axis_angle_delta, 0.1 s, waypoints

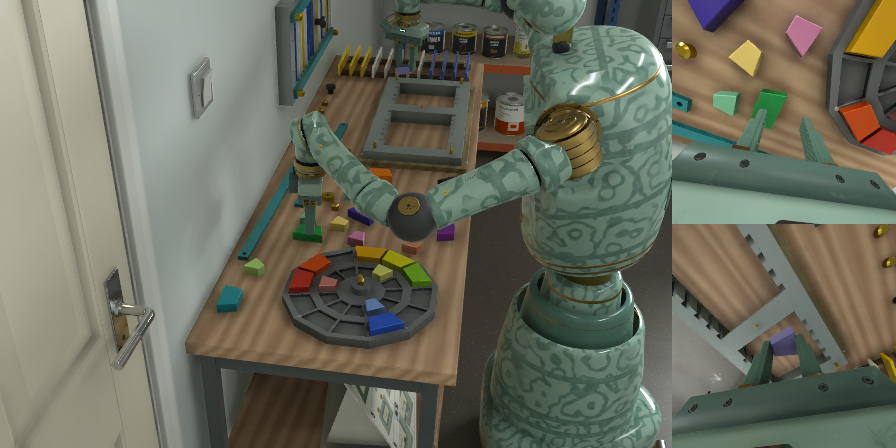R 490 -512 152, 0 -1 -100, 92 -38 0, 32. L 610 191 56, 3 1 -100, -18 98 0, 47. Base. Camera 276 1638 973, 16 -83 -53, -98 -19 -1

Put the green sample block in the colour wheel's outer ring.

right position: 0.0 0.1 0.0; rotation: -1.00 0.00 0.00 0.4; gripper: 1.9
left position: 0.5 -1.4 -0.7; rotation: -0.04 0.10 -0.99 6.4
base: 0.0 0.1 -0.1
